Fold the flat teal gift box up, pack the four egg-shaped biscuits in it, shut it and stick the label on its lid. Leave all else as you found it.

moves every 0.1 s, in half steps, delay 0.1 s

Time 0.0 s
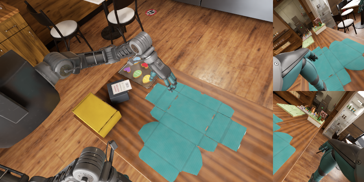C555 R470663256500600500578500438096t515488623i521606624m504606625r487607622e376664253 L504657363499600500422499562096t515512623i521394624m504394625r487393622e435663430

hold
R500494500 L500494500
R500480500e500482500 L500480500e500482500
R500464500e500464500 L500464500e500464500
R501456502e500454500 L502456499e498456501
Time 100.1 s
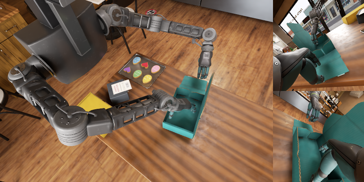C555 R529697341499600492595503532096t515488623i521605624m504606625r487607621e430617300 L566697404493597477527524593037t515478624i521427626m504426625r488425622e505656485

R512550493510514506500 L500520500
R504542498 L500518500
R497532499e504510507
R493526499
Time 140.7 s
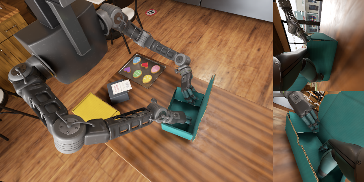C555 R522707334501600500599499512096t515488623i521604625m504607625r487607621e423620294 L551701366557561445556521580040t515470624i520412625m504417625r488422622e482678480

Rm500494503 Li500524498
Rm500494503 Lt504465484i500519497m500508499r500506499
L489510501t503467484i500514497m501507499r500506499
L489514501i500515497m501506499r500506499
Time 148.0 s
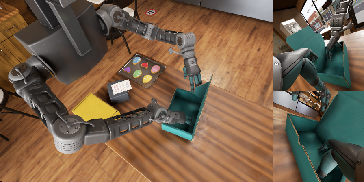C555 R522707334501600500599499512096t515487623i521604625m504607625r487607621e423620294 L542678374503597475479525595096t515513623i522394624m504395625r488393622e495668482

L488502482502480499500
L488502482503480501500
L489500481500480500500m501497500
L490502482500480500500
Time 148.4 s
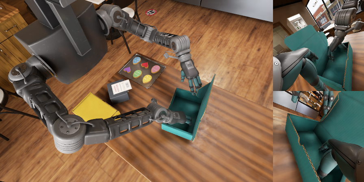C555 R522707334501600500599499512096t515487623i521604625m504607625r487607621e423620294 L540678370507597477465524590096t515513623i521395625m504394625r488393622e494671479

Rm500494503 L490502482500480500500
L492502481502480499500
L492502481502478499500
L494502476500472500500m500499500
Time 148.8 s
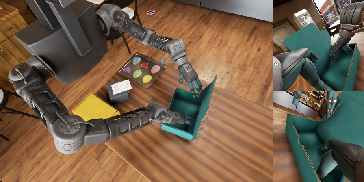C555 R522707334501600500599499512096t515487623i521604625m504607625r487607621e423620294 L539678366511597479451524584096t515513623i521395625m504393625r488393622e492675473

L494502469500468500500
L505502463503472501500m500500499
L515502465503482501500m500500499
L516502475500492500500
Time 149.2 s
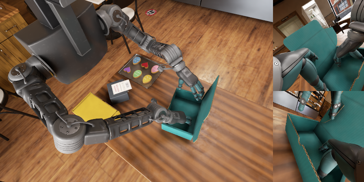C555 R522707334501600500599499512096t515488623i521604625m504607625r487607621e423620294 L540678358514597482436523573096t515513623i521395625m504393625r488394622e492678462

Lm500499500
L479504512500500500500m500500501
L450504530m500501501r500497499
L422504541
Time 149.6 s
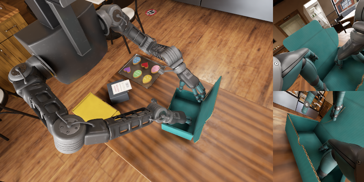C555 R522707334501600500599499512096t515488623i521604625m504606625r487607621e423620294 L537678359515597481435524572096t515513623i521395625m504393625r488393622e490679464

L411502542
L439500526
L474502510
Rm500493502
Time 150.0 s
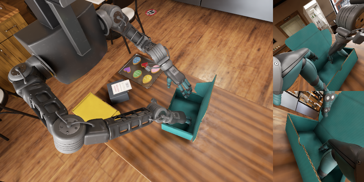C555 R522707334501600500599499512096t515488623i521604625m504607625r487607621e423620294 L525678365515597481435524572096t515513623i521396625m504394626r488393621e484681470

Lr500501500
hold
hold
R483530498 L496502497 B500500502
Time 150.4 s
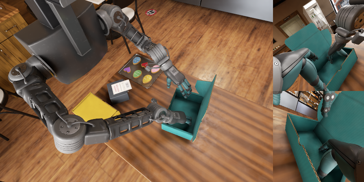C555 R522707334501600500599499512096t515488623i521604625m504607625r487607621e423620294 L525679365515597481435524572096t515513623i521396625m504394626r488394621e484681470

R478530494499502514500 L496502493500502500500 B500500505
R475530488499504514500 L493502488500504500500 B500500507
R473530485500504513500 L491502484500504500500 B500500510
R471530480500506513500 L488502479500506500500 B500500513
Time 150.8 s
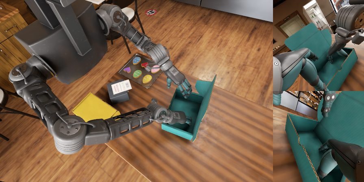C555 R522708334501600500599499512096t515487623i521604625m504607625r487607621e424620293 L525679365515597481435524573096t515513623i521396625m504394626r488394621e484681469

R468530474499508514500 L487500475500506500500 B500500516
R466528471499508514500m500493503 L487500473501506502500 B500500517
R463530470499508514500 L485502469501508502500 B500500519
R461530467500508513500 L484502466500508500500 B500500521
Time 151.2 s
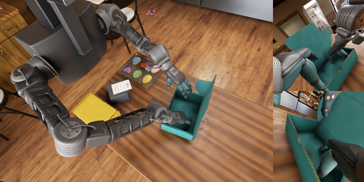C555 R522707334501600499599499512096t515487623i521604625m504607625r487607621e425620290 L525679365514597482435523573096t515513623i521396625m504394626r488394621e482682468

R460530465500510513500e486496487 L483502464500508500500 B500500522
R459530463500510513500 L484502463500510500500 B500500523
R459530463499510514500 L484502463500510500500 B500500524
R458530461499510514500 L483502461500510500500 B500500524
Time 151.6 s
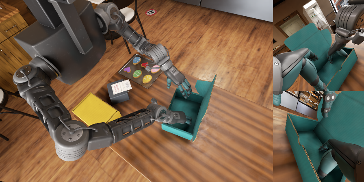C555 R522707334501600500599499512096t515487623i521604625m504607625r487607621e428619287 L525679365515597482435523573096t515513623i521396625m504394626r488394621e480682468

R459530463499510514500m500493503 L483500461500510500500 B500500523
R459530463500510513500 L483500464500510500500 B500500523
R460530465500508513500m500493503 L484502466500508500500 B500500522
R461530467500508513500m500493503 L484502466500508500500 B500500521
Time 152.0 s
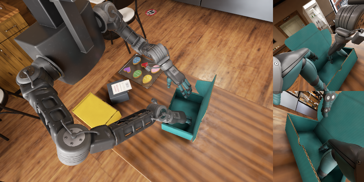C555 R522707334501600500599499513096t515487623i521604625m503606625r487607621e430619284 L525679365515597482435523573096t515513623i521396625m504394626r488394621e477682467

R465530469499508514500e488496491 L487502468500508500500 B500500520
R467530473499508514500e492494493 L487502473500506500500 B500500518
R469530476500506513500m501494503 L489500476500506500500 B500500515
R470530482500506513500m501495503 L489502481 B500500513
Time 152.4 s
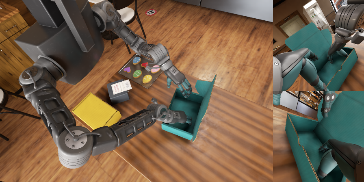C555 R522707334501600500599499513096t515487623i521604625m503605625r487607621e432618282 L525678365515597482435524572096t515513623i521396625m504394626r488394621e476682466

R472530486 L490502485501504502500 B500500510
R476530490499502514500m501495503 L492502490 B500500508
R479530495 L495500496500502500500 B500500505
hold
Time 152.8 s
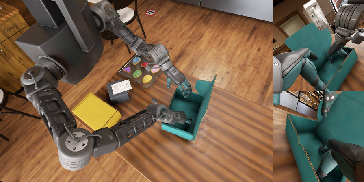C555 R522707334501600499599499513096t515487623i521604625m503605626r487607621e433618281 L525678365515597482435523572096t515513623i521396625m504394626r488394621e475682466

R483530502500500513500m502496503 L496502502
R484530504
hold
hold
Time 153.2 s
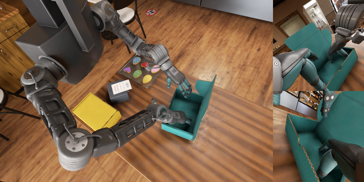C555 R522707334501600499599499512096t515487623i521604625m504606626r487607621e432618281 L525679365515597482435523572096t515513623i521396625m504394626r488394621e475682466

Rm501496502
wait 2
R497496504500500500500m501496501 L495494503
R497472504 L485460506505506504500
R499442503502498504500m500499500 L475422505509514509500
R502412495503490505500m499503498 L476398497512518509500
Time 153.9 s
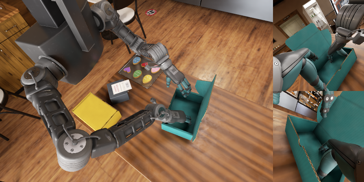C555 R521704335502600500599498512096t515487623i521604625m505602627r487607621e431616280 L523673366512598484437520575096t515513623i521396625m504394626r488394621e479679463

R503394489502482504500m499504498 L481404490512518509500
R496390484504478503500e474428487 L497450474514516508500
R493394479504478503500e467434486 L517504456514516508500
R494396464504478503500e458452482 L531552456514516508500
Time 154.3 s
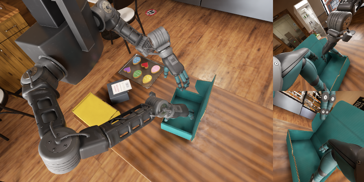C555 R522682332501600502597499524096t515487623i521604625m504606625r487607621e425602277 L521659363505600492446509583096t515513623i521396625m504394626r488394621e489671452

R494400455504478503500e457476480 L534582463513516507500
R491406446506478503500e457488480 L535598472513518507500
R491416434505476504500e460500481 L532602476512516505500
R493428420504476503500e466506484 L531600478509512504500e502498504
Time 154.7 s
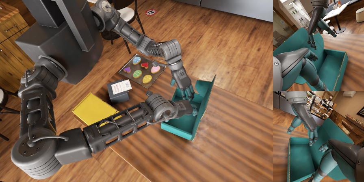C555 R520662322498600505592500539096t515487623i521604625m504606625r487607621e416598273 L527676356499600502456498590096t515513623i521396625m504394626r488394621e489671449

R493442408504478503500e475508488 L530600479e506496511
R494464401504478503500e485514493 L531602485e499504507
R495484395504478503500e500522496 L525594487
R501514394502478504500e513524502 L514560492
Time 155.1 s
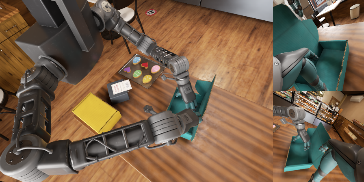C555 R518651302495600507584500553096t515487623i521604625m504606625r487607621e413601271 L534697352498600505460494591096t515513623i521396625m504394626r488394621e489671450

R510538401502478504500 L505522497
R518566420502476504500
R524586439501478502500
R528600460501478502500
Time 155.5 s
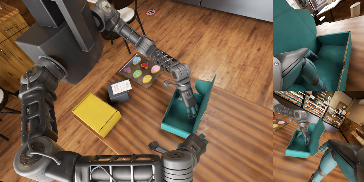C555 R520660283491599509574501567096t515487623i521604625m504606625r487607621e422610274 L535702351498600505460495591096t515513623i521396625m504394626r488394621e488672450

R529596477501480502500
R520562491499488503500
R509524495498496501500 L500500500
hold
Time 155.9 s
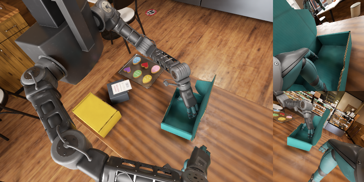C555 R525676280489599509566501575096t515487623i521604625m504606625r487607621e433617281 L535702352498600505460495591096t515513623i521396625m504394626r488394621e488672450

hold
R500498500
hold
L503498501
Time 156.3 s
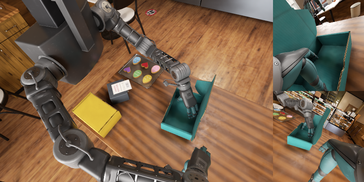C555 R525676279489599508566501575096t515487623i521604625m504606625r487607621e432617281 L535702351498600505460495591096t515513623i521396625m504394626r488394621e488672450

L504498500
hold
hold
hold
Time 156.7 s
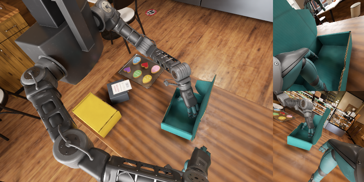C555 R525676279489599508566501575096t515487623i521604625m504606625r487607621e432617281 L535702351498600505460495591096t515513623i521396625m504394626r488394621e488671450

hold
L501518502500502500500
L499536503500504500500
L498540505
R501500506 L497530506500502500500
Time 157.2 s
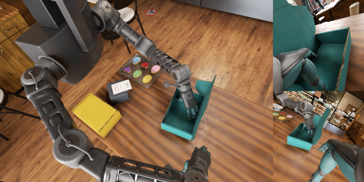C555 R525676279489599508566501575096t515487623i521604625m504606625r487607621e432617281 L535706352498600504461495592096t515513623i521396625m504394625r488394621e487673451

R508500532500502500500e494490497 L496528509
R511502558e493490495 L494534510
R496502550502502499500e481494486 L492534511m499499501
R475500525503502496500e465494474 L494532510
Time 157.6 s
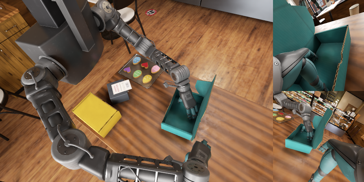C555 R526676288489599508567501574096t515487623i521604625m504606625r487607621e431616279 L536707352500600501462500592096t515513623i521395625m505393624r488394621e486674453

R461502512504502491500e441500464
R457506517507502485500e431508461 Lm498500502
R456510531512502480500i501502499 Lm498500503
R459510541513502477500 Li500498499
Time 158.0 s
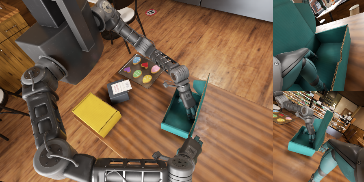C555 R519677292500599513568491573096t515487623i520603625m504606625r487607621e417617272 L536708352501600500462500592096t515513623i521395625m505394624r488394621e486674453

R469512547513502477500i502503499 Lm498500503
R478510551514500481500i502506498 Lm498499503
R483508557509498488500i503508497 Li500497499
R489502559504500495500i503509497
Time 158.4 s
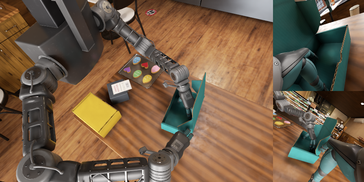C555 R515679302513597521567476570096t515487623i519601626m504606625r487607621e406621268 L535707352501600499462501592096t515513623i521397625m504394625r488394621e486674453

R490500553500514500500i504509497 Li500497499
R489500551499528503500i503508497e485470493 Lm498498502
R491500550499536503500i503506498
R496498548498536501500
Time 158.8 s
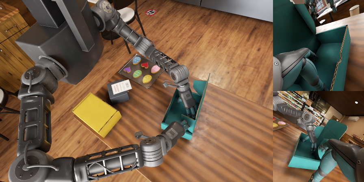C555 R513679312516597517578477558096t515487623i523608623m504606625r487607621e403615267 L535707352501600499462501593096t515513623i521394624m504394625r488394621e486675454

R501498540500530500500i501503499
R503498530500524500500i500501499
R505500525501522502500i499500500
R505500522499520503500i499498501 Lm497498502
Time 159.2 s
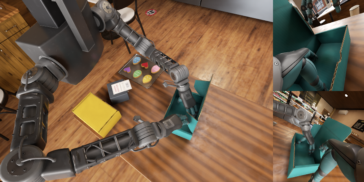C555 R514678319519597514588477542096t515488623i523608623m504605625r487607621e405607268 L535707352501600499462501593096t515513623i521394624m504394625r488394621e486675454

R507502521498520501500i498498501
R507502521498520501500m501502500
R509500520500520500500
R511500519500522500500
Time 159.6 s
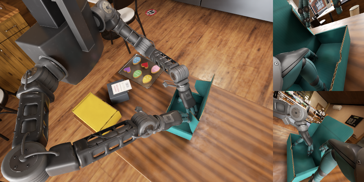C555 R516679323521597510593477529096t515487623i521606624m504605626r487607621e408608269 L535707352501600499462501593096t515513623i521394624m504394626r488394621e486675454

R511500517498522501500m500502500 Lm498498501
R511500517498520501500
R511500517498520501500m500502499
R513502516498522501500
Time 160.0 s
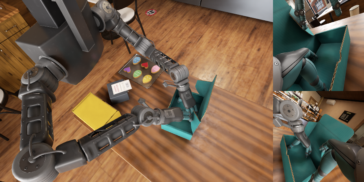C555 R518678327522597506596478514096t515487623i521606624m504606626r487607621e412612270 L535707352501600499462501593096t515513623i521394624m504394625r488394621e486675454

R518502520498528501500 Lm498498501
R523500522499532503500m501502500
R532502517499528503500m501502500
R539502508500518500500
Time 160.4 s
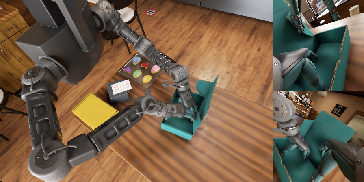C555 R524678330521598501598479494096t515487623i521606624m504607625r487607621e420615273 L535707352501600499462501593096t515513623i521394624m504393625r488394621e486675454

R530502502500508500500
R513502500
R481502506m500499500r501502500e494496497
R447502520m499499500e477496487
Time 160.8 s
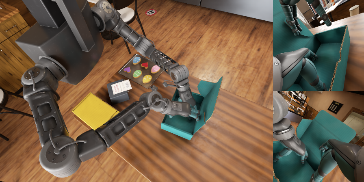C555 R526679331522598500597478490096t515487623i521606624m505607625r487606622e423616275 L535707352501600499462501593096t515513623i521394624m504393625r488394621e486674454

R422502536e472502486
R416502546498500501500e478504489
R445500532 Lm497498501
R479500512
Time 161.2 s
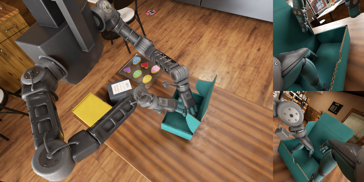C555 R512679339522598499597478490096t515487623i521606624m504607625r488607622e419616273 L535707352501600499462501593096t515513623i521394624m504393625r488394621e486674454

hold
Lm497499502
R498502501
hold
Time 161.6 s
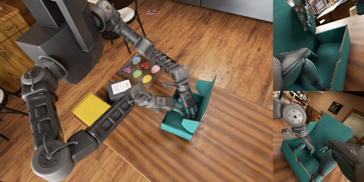C555 R512678339522598500597478490096t515487623i521606624m504607625r488607622e419616273 L535707352501600499462501593096t515513623i521394624m504393625r488394621e486674454

hold
hold
R458494494t500505501i500492501m500495500r500495500 L495508507t500485501i500509501m499510501r500510500
R421488484 L495480507t500483501i500512501m500513500r500512500
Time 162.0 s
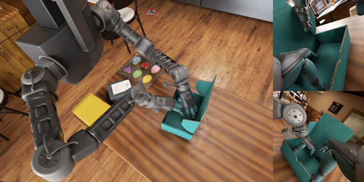C555 R509678338522598500597478491096t515489623i521604625m504605625r488606622e417616272 L535707352500600500462500593096t515509624i521397625m504392625r488396622e486674453

R411484462t500508501i500493501m500495500 L497446504t500485500i500514500m500513500r500512500
R430482443t500507500i500494500m500495500r499496500e401484472 L497414504t500494500i500511500m501511500r500511500
R464478422t500507500i500494500m500495500r499496500e403476478 L486406519503498501500t500496500i500505500m500505500r500505500
R491480414t500506500m500495500r500496500 L467412539500498500500i500503500m500505500r500505500
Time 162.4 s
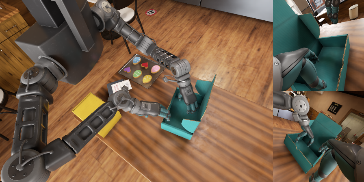C555 R495674327522598499597478491082t515498624i521593625m504598625r487599622e396613266 L534692354499600504461496592068t515494624i521412625m504409625r488411622e490670453

R518484413t500507500i500495500m500495500r500496500 L458424562500496500500t500498500m501500500r500502500
R535486419t500507500i500495500m500495500r500496500 L466432576500496500500t500485500i500508500m500504500
R531490449t500506500i500495500m500495500r500496500 L480444588497496499500t500500501i500501500
R513498482t500506500i500495500m500495500r500496500 L488456598t500503500
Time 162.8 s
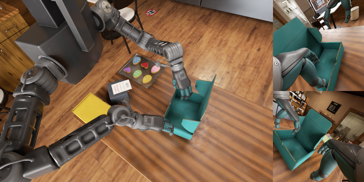C555 R500671311521598500597479490069t515506624i521587625m504592625r487595622e389612265 L527677369499600502459498591055t515485625i521417625m504413625r488413622e490671464

R500502500t500505500i500495500m500495500r500496500 L492470607498498501500
Rt500505500i500495500m500495500r500496500 L501480606500498500500
Rt500505500i500495500m500495500r500496500 L515492606499498498500
Ri500495500m500495500r500496500 L523502604497496499500
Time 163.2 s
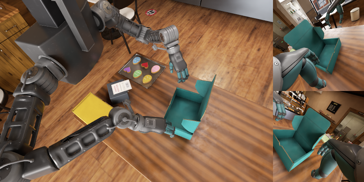C555 R500671311521598500597479491056t515512624i521581625m504586625r487590622e389612265 L527673391500600501457499590063t515492624i521414625m504414625r488413622e486670483

Rt500504500i500495500m500495500r500495500 L531516602
Rt500503500i500495500m500495500r500495500 L540530594500496500500
Rt500503500i500495500m500495500r500495500 L552546579499496498500
Rt500503500i500495500m500495500r500495500 L555552563e469500535
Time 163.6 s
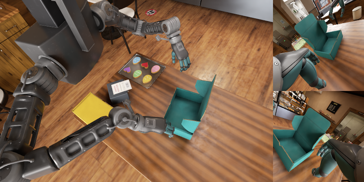C555 R500671311521598500597479490046t515516624i521575625m504579625r487583622e389612265 L536678411500600499455501589063t515492624i521414625m504414625r488413622e478668499

Rt500503500i500495500m500495500r500495500 L536536537
Rt500503500i500495500m500495500r500495500 L514514513
Rt500503500i500495500m500495500r500495500
Rt500503500i500495500m500495500r500495500
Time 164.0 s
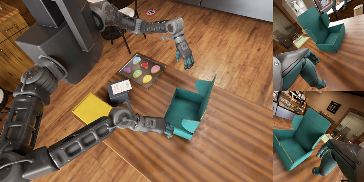C555 R500671311521598500597479490036t515520624i521568625m504573625r488577622e389612265 L540683415501600499455501589063t515492624i521414625m504414625r488413622e476668501

Rt500499500i500495500m500495500r500495500
Ri500495500m500495500r500495500
Ri500495500m500495500r500494500
Ri500495500m500495500r500494500 L499500498
